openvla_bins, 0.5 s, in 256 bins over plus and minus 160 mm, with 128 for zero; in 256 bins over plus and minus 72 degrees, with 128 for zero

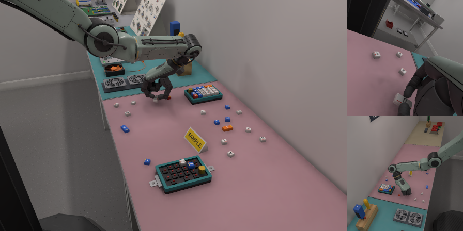R -72 -69 1179, -3 83 55, -97 -16 18, 3, tips 23 39 129, 24 70 131, 8 52 82, -13 49 73. Base. Camera 603, 0 -84 -54

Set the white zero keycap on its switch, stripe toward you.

162 147 56 128 176 159 0 128 128 128 128 128 128 128 129 125 128 129 125 128 128 128
